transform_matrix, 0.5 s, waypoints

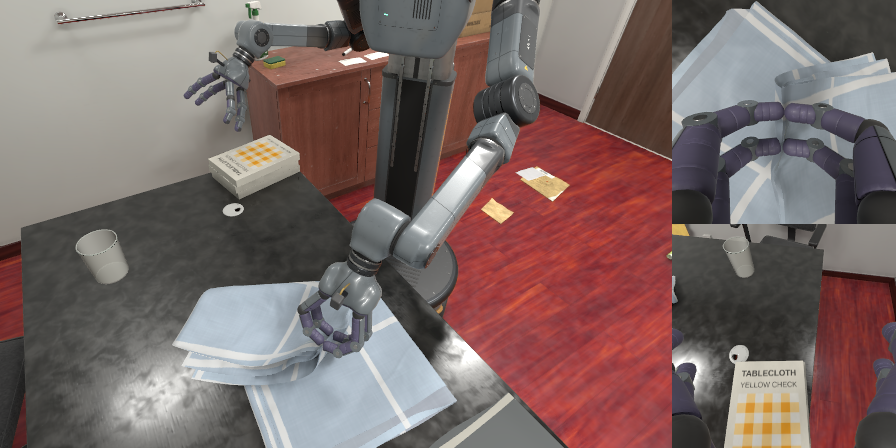R 366 -507 244, 66 -31 -69, -43 -91 0, 151, tips 22 -114 156, 22 114 160, -22 116 159, -22 -116 159. L 852 77 87, 42 -23 -88, -14 -97 18, 0, tips 22 9 153, 22 -9 156, -22 -11 155, -22 8 154. Camera 1270 272 784, -70 -29 -65, -38 92 0
right matrix: 0.623 -0.425 0.656 0.366 -0.292 -0.905 -0.309 -0.507 0.726 0.001 -0.688 0.244; gripper: 0.151; thumb: 0.022 -0.114 0.156; index: 0.022 0.114 0.160; middle: -0.022 0.116 0.159; ring: -0.022 -0.116 0.159
left matrix: 0.895 -0.136 0.425 0.852 -0.041 -0.973 -0.226 0.077 0.444 0.185 -0.877 0.087; gripper: 0.000; thumb: 0.022 0.009 0.153; index: 0.022 -0.009 0.156; middle: -0.022 -0.011 0.155; ring: -0.022 0.008 0.154

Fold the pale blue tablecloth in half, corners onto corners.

right matrix: 0.625 -0.420 0.658 0.366 -0.289 -0.907 -0.305 -0.506 0.725 0.001 -0.689 0.244; thumb: 0.022 -0.115 0.157; index: 0.022 0.116 0.158
left matrix: 0.865 0.172 0.471 0.863 0.265 -0.954 -0.137 0.163 0.426 0.244 -0.871 0.057; thumb: 0.022 -0.005 0.144; index: 0.022 0.016 0.137; middle: -0.022 0.013 0.138; ring: -0.022 -0.015 0.138
